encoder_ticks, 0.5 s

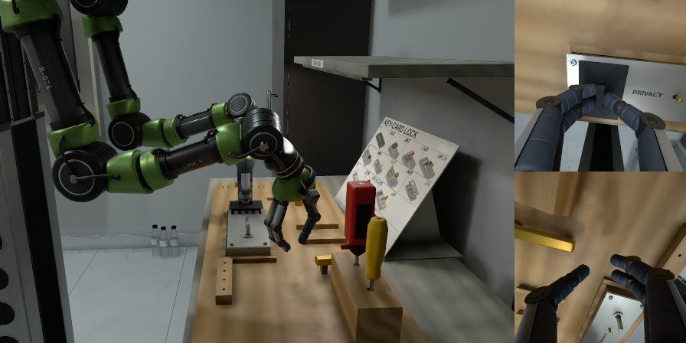R joints 8 6 103 21 -75 148, 555 -248 94, 0 0 -100, -91 -42 0, 28, tips 0 -23 145, 12 22 147, -12 22 146. L joints -17 4 104 35 -95 114, 466 45 82, 0 6 -100, 0 -100 -6, 6, tips 0 11 144, 12 -12 146, -12 -12 146. Torso joints 719. Base. Camera 439 -1056 465, 5 96 -27, 100 -5 0
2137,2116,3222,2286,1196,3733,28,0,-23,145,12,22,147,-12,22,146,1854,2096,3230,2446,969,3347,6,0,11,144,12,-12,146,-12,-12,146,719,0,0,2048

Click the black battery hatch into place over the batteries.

2137,2116,3223,2286,1196,3733,28,0,-23,146,12,23,147,-12,22,147,1847,2099,3220,2433,976,3353,0,0,-7,135,12,3,139,-12,3,139,719,0,0,2048
